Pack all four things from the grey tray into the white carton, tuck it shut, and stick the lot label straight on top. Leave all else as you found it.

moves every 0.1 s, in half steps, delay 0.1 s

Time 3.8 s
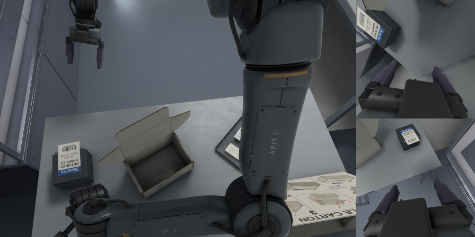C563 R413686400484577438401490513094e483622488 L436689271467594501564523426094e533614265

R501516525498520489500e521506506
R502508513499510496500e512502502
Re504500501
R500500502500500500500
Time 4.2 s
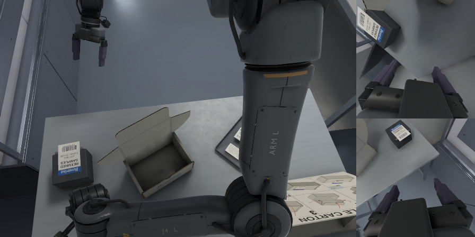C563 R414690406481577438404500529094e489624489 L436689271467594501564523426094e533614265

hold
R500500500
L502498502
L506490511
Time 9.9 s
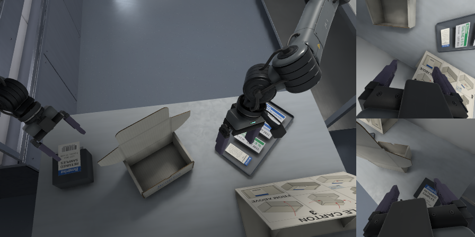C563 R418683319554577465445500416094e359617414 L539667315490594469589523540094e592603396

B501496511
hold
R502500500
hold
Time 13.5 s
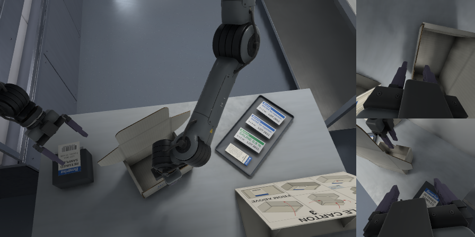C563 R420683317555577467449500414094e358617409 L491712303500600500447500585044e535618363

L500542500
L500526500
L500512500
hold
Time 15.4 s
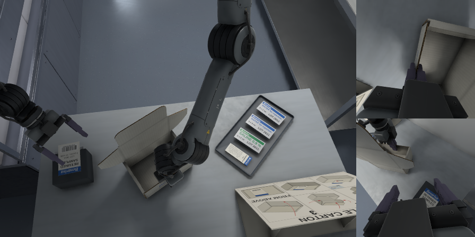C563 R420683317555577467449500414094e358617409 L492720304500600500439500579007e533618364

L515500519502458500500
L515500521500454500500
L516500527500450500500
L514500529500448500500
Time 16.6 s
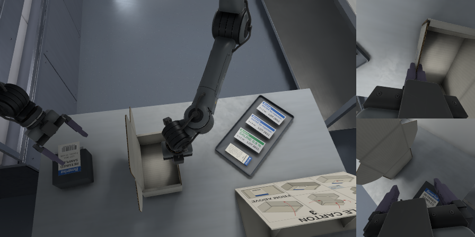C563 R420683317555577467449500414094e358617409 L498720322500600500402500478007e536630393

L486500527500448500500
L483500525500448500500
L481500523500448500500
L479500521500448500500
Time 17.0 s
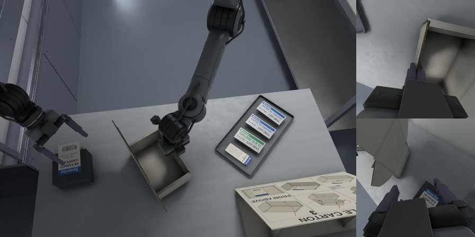C563 R420683317555577467449500414094e358617409 L495720328500600500419500441007e533632402

L477500519500448500500e485502519
L475500517500448500500e485502515
L475500515500448500500e481502513
L471500512500448500500e477502511
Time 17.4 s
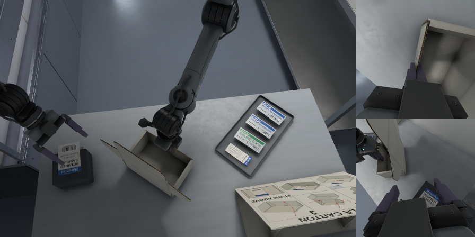C563 R420683317555577467449500414094e358617409 L491720332500600500450500414007e530633407

L471500510500450500500e476500507
L472500506500454500500e478500503
L474500503500458500500
L478500501500462500500
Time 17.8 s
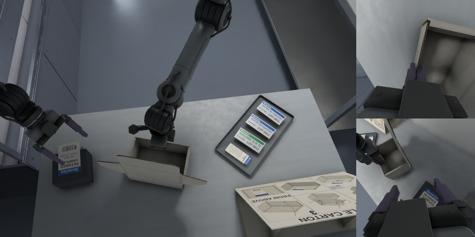C563 R420683317555577467449500414094e358617409 L484720334500600500486500401007e525633409

L482502501500466500500
L486502499500474500500
L490500499500484500500
L494500498500492500500
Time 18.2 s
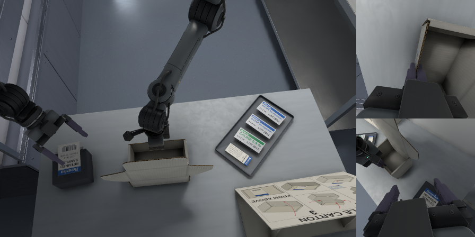C563 R420683317555577467449500414094e358617409 L480720335500600500512500401007e520633409

L498500500
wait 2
L502500500500500500540
L500500500500500500540
L500500500500500500540
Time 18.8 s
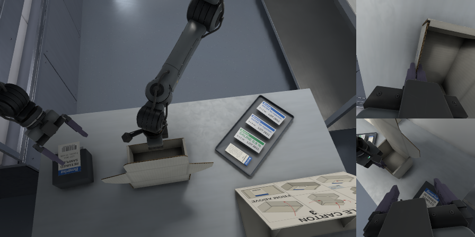C563 R420683317555577467449500414094e358617409 L479720334500600500516500401007e519633408

L500500500500500500540
L500500500500500500540
L500500500500500500534
hold
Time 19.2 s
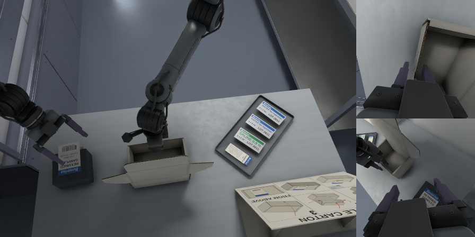C563 R420683317555577467449500414094e358617409 L479720334500600500516500401044e519633408

hold
L500494500
L500482500
L502466502
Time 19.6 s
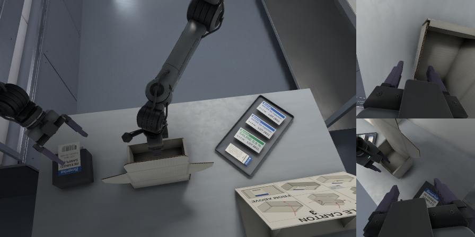C563 R420683317555577467449500414094e358617409 L479720334500600500516500401064e520633409

L506448504500502500500
L518438507500506496500
L535434514497512490500
L553446521497518486500
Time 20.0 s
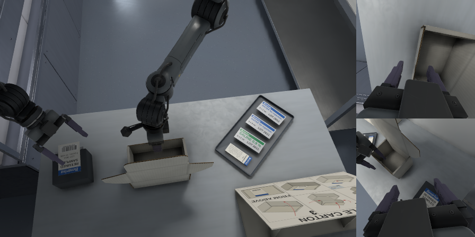C563 R420683317555577467449500414094e358617409 L481709335501600499514499401064e524633411

L574464526497522482500
L587486523497526480500
L597508516497526480500
L601522512497526482500
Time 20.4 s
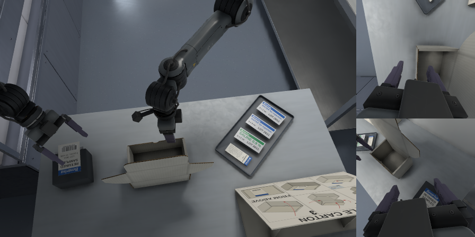C563 R420683317555577467449500414094e358617409 L496701340513599495497495400064e543631413

L603526512495526482500
L603526512495526480500
L603526510495526480500e582466495
L601528510495526480500e580460491
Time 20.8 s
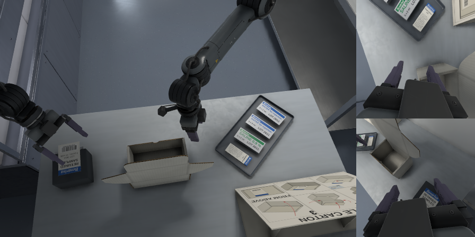C563 R420683317555577467449500414094e358617409 L519706342526596487476494403064e560626416

L601530510495526480500e571460488
L599530510495526482500e565458482
L599530508497526482500e561458478
L597528508497524482500
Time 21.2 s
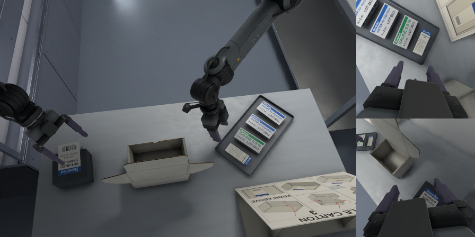C563 R420683317555577467449500414094e358617409 L541713344536590477456495410064e576617412

L591528509495524482500
L573524508495520486500
L550516505497514490500
L528508502500508494500
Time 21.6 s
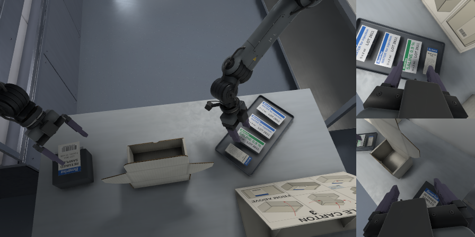C563 R420683317555577467449500414094e358617409 L561719346542584467441499420064e585610408

hold
hold
hold
hold
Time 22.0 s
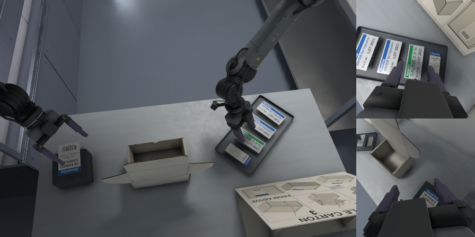C563 R420683317555577467449500414094e358617409 L565720346543583466438500422064e586609407

L504508498498498500500
L508518496
L514530491
L519536487500498498500
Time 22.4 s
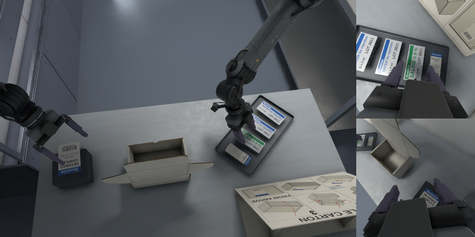C563 R420683317555577467449500414094e358617409 L566722345544583465438499421064e585610407

L519536487
L515532487500500500500
L512522491
L508512496
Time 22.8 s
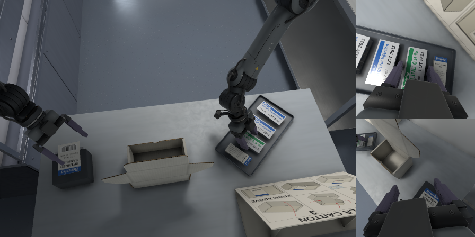C563 R420683317555577467448500414094e358617409 L570730342545583466439500421064e580614406

L504504498
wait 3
L500500500500500500483
hold
hold
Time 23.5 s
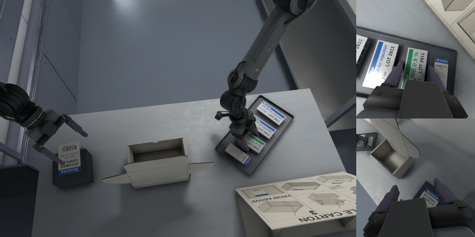C563 R420683317555577467449500414094e358617409 L571731342545583466439500421064e579615406

hold
hold
hold
L500494500
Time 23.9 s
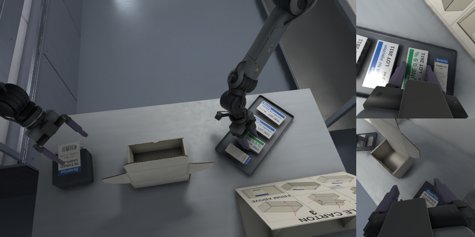C563 R420683317555577467449500414094e358617409 L571731342545583466439500421051e579615406

L500486500500500500493e514488497
L498472500500504500504
L492456496500508500500
L483448491500518500500
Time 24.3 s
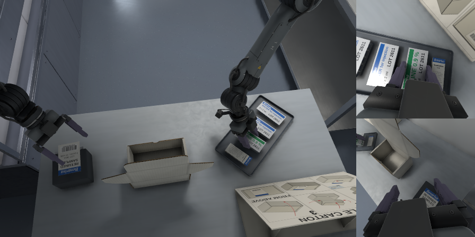C563 R420683317555577467449500414094e358617409 L570726342544583465437500422051e582613405

L471448486500530500500
L461452482500540500500
L455454479500546500500
L453458479500548500500
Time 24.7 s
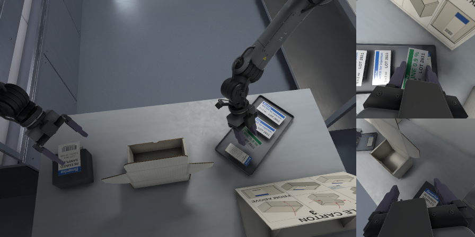C563 R420683317555577467449500414094e358617409 L563715339534583455420500440051e590605404

L453464479500548500500
L451472479500550500500e519472479
L449480479500550500500
L451484481500548500500
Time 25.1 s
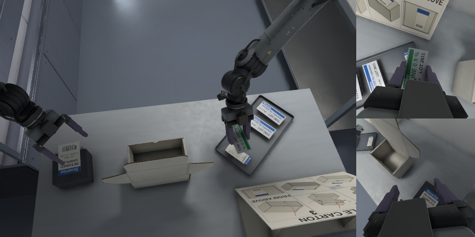C563 R420683317555577467449500414094e358617409 L552708334515583446403501474051e595598400

L449486485500548502500
L449488483500550502500
L451488483500550500500
L447488483500548500500
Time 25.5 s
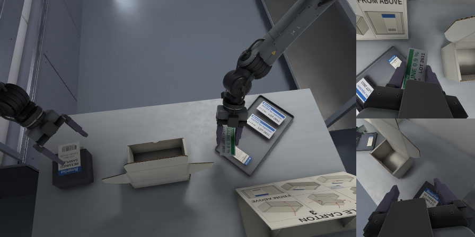C563 R420683317555577467449500414094e358617409 L541705330493583444401500512051e596595397

L439492483500548500500
L429498484500548502500
L421500482502548502500
L419502481502548500500e476514457
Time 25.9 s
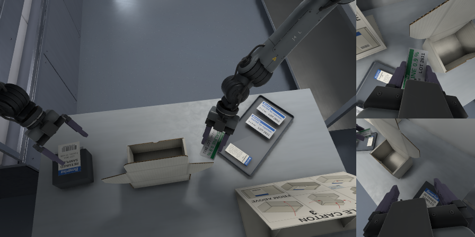C563 R420683317555577467448500414094e358617409 L526703327473583450412500547051e595595392

L417502481500550500500
L417504483500550500500
L417504485500548500500
L417502485500548500500
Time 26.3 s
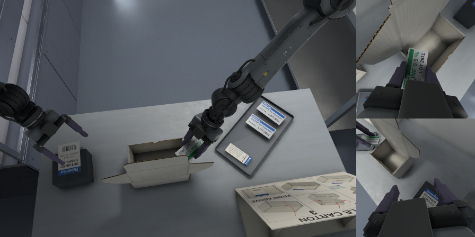C563 R420683317555577467449500414094e358617409 L507704323457583464436500577051e589599383

L419502485500548500500
L421502484500546500500
L425504484502544500500
L439504487502538498500
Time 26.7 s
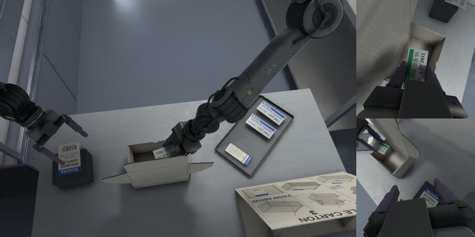C563 R420683317555577467448500414094e358617409 L489705320447583482467500595051e578604372

L457500490500526500500
L478500497500516500500
L492500498
hold
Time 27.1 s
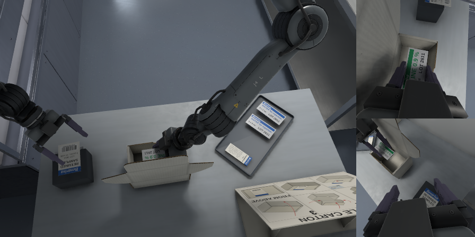C563 R420683317555577467449500414094e358617409 L481705319445583492485500599051e568605364

hold
L502512498e496500496
L504526496e488506495
L504546496500498500500e476516499
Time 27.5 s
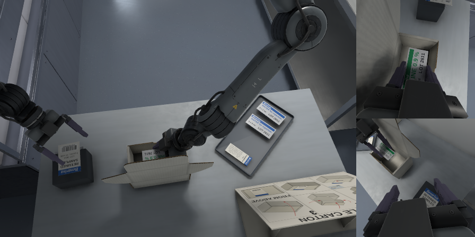C563 R420683317555577467449500414094e358617409 L482707318445583492485500599051e567605363

L504562498
L500572500
L500574498
L500562500
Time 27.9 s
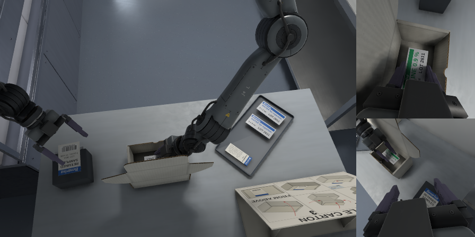C563 R420683317555577467449500414094e358617409 L482721318445583492484500599051e559610363

L502546500
L502530500
L500516500
L500506500
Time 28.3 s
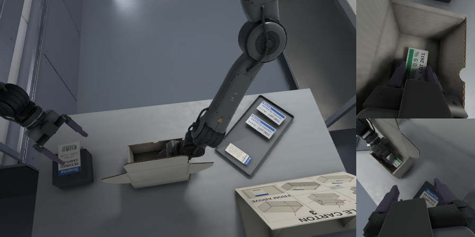C563 R420683317555577467449500414094e358617409 L482731318445583491484500599051e549615363

hold
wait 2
L500500500500500500512
hold
hold
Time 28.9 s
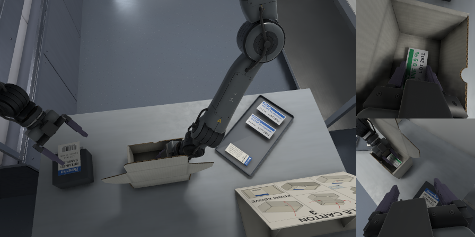C563 R420683317555577467449500414094e358617409 L482731318445583491484500599051e549615363

hold
hold
hold
L502494500
L504484500
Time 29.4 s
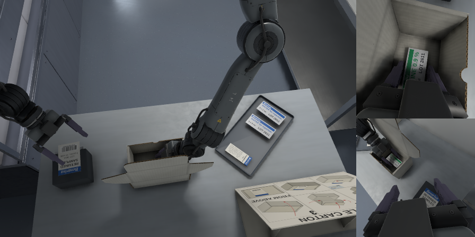C563 R420683317555577467449500414094e358617409 L482731318445583491484500599063e549615363

L512466501
L522444505
L535430508
L543420510
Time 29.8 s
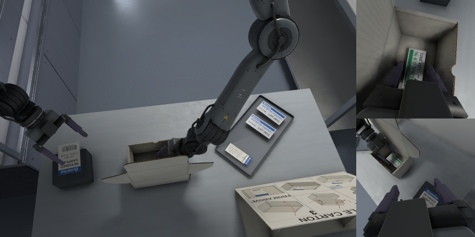C563 R420683317555577467449500414094e358617409 L484723318445583491484500599063e558612364

L551422513500496500500e587452517
L557434515500486502500e582454527
L563454516500474502500
L569472518498460502500
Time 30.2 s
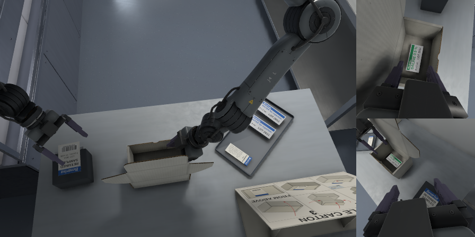C563 R420683317555577467449500414094e358617409 L495707321446583488479500598063e577602368

L573486518498450502500
L575494520498446502500
L575496518498444500500
L575498522498444500500
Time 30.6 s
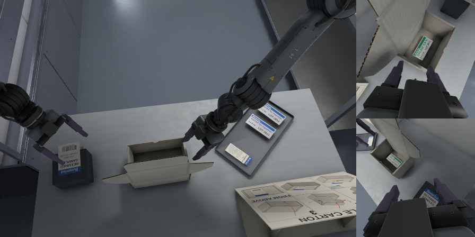C563 R420683317555577467449500414094e358617409 L511703324453582469446501584063e590596382

L574504528496444502500
L572508534496444500500
L570512538498446500500e512494537
L568512538498446500500e508500532
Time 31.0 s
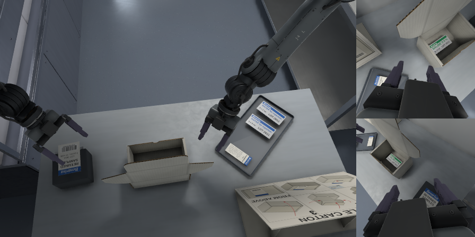C563 R420683317555577467449500414094e358617409 L528703330470582451416502554063e597593393

L571514542496444500500e504506534
L569514544496444500500
L567516542498444500500
L567522542498444500500
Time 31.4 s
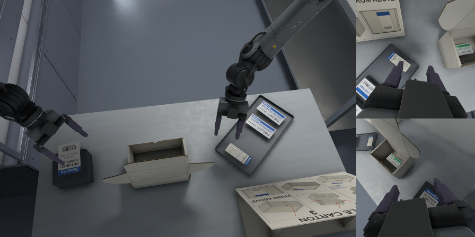C563 R420683317555577467449500414094e358617409 L544706339493580441401502514063e598594400

L567526544498444500500
L565528544498444500500
L565530542498444500500
L565532544498444500500
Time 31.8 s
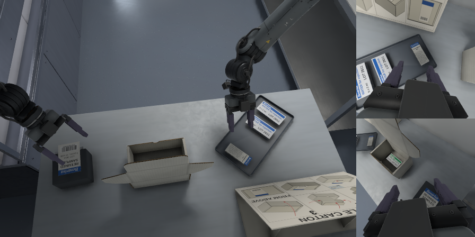C563 R420683317555577467449500414094e358617409 L559711348518580442404501471063e596598407

L563530545498446500500
L559528543498450498500e483518517
L548522535498458498500
L533516524500470500500
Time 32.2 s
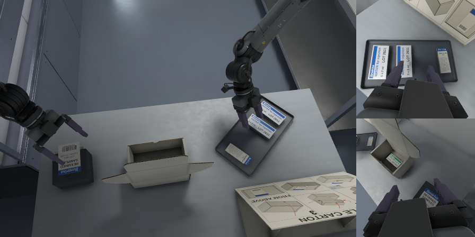C563 R420683317555577467449500414094e358617409 L573718358540579453424500435063e592603412

L521510515500484500500
L506502504500494500500
L500500500
hold
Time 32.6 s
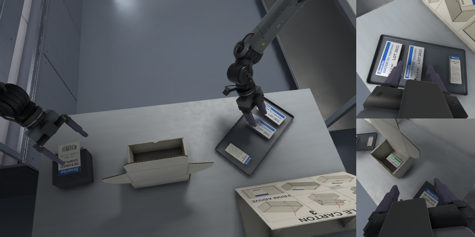C563 R420683317555577467449500414094e358617409 L578720362546579459434500425063e591604414

hold
L504508498
L508516494
L513526487
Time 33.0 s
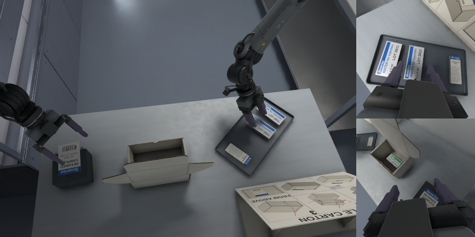C563 R420683317555577467449500414094e358617409 L578721361546579459434500425063e590604414

L521534483
L521534483
L517530485
L511520489
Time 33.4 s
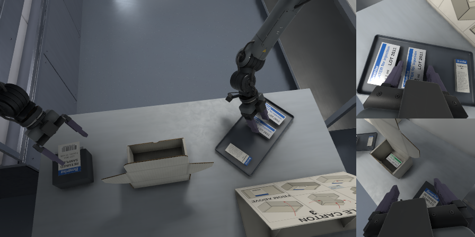C563 R420683317555577467449500414094e358617409 L582728358546579459434500425063e587608414

L508510494
L504506498
L500502500
hold
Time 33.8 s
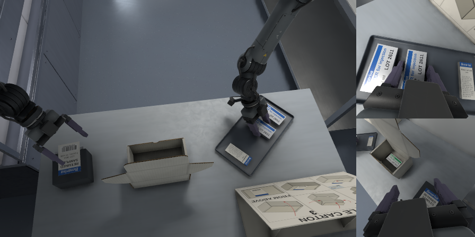C563 R420683317555577467449500414094e358617409 L584731356546579459434500425063e585610413

hold
L500500500500500500483
hold
hold
hold
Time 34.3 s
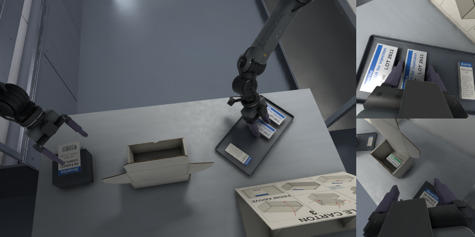C563 R420683317555577467449500414094e358617409 L584731356546579459434500425063e585610413

hold
hold
L500498500
L500490500500498500493
L500478500500500500504
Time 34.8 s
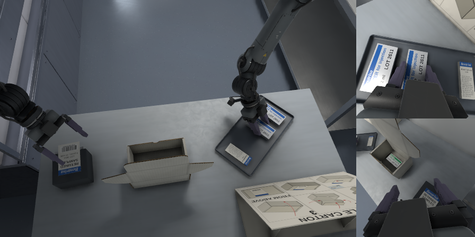C563 R420683317555577467449500414094e358617409 L584731356546579459434500425051e585610413

L496464496500504500500
L489454491500512498500e531468490
L475452481500524498500
L460456472500534500500
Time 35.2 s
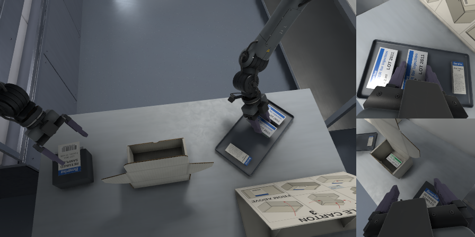C563 R420683317555577467449500414094e358617409 L582723356545579458431500427051e590605413

L450460467500542500500
L444460465500548500500
L442462463500548500500
L444466465500548500500
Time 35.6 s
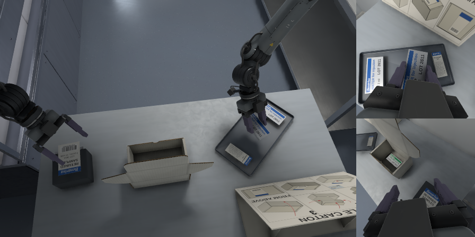C563 R420683317555577467449500414094e358617409 L572714349530579446412501452051e595598409

L442474465500550502500
L442480467500550502500
L442484467500548500500
L442488469500548500500
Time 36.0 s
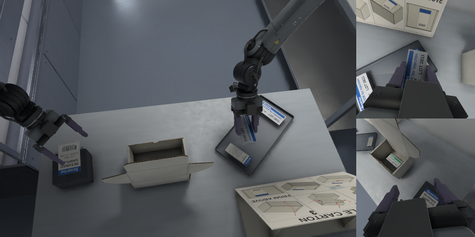C563 R420683317555577467449500414094e358617409 L559708341508579439401500488051e599594405

L442490469500548502500
L442490469500548502500
L442490469500548500500e502490468
L442490471502548500500
